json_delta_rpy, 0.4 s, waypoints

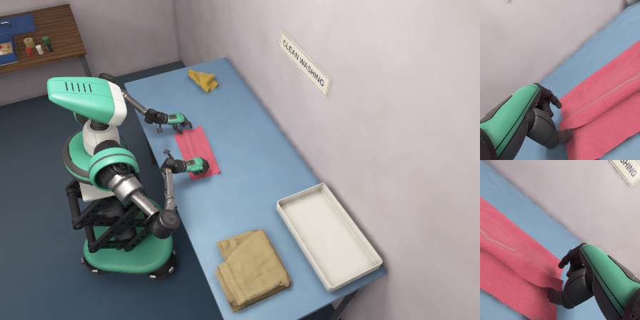R 459 -137 832, 39 0 -92, 92 1 39, 29, tips 15 17 125, 15 77 125, 7 43 74, -10 40 66, -22 40 59. L 477 170 832, 39 -4 -92, -92 10 -39, 29, tips 15 -17 125, 15 -77 126, 7 -44 74, -10 -40 66, -21 -39 60. Base. Camera 124 -1248 2320, 28 57 -77, 91 -42 2

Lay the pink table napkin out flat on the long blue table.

{"right": {"position": {"x": 4.6, "y": 3.4, "z": -6.7}, "rotation": {"roll": -0.1, "pitch": 27.0, "yaw": 8.1}, "thumb": {"thumb_x": 0.1, "thumb_y": -0.1, "thumb_z": 0.0}, "index": {"index_x": -0.3, "index_y": 0.1, "index_z": 0.0}, "middle": {"middle_x": 0.0, "middle_y": 0.0, "middle_z": -0.5}, "ring": {"ring_x": -0.1, "ring_y": 0.1, "ring_z": -0.8}, "little": {"little_x": 0.4, "little_y": 0.2, "little_z": -0.7}}, "left": {"position": {"x": 5.6, "y": -5.2, "z": -5.5}, "rotation": {"roll": 3.0, "pitch": 27.0, "yaw": -3.5}, "thumb": {"thumb_x": -0.1, "thumb_y": 0.6, "thumb_z": 0.0}, "index": {"index_x": 0.0, "index_y": -0.1, "index_z": 0.0}, "middle": {"middle_x": -0.1, "middle_y": -0.2, "middle_z": -0.6}, "ring": {"ring_x": 0.0, "ring_y": -0.1, "ring_z": 0.0}, "little": {"little_x": 0.3, "little_y": 0.1, "little_z": 0.1}}}
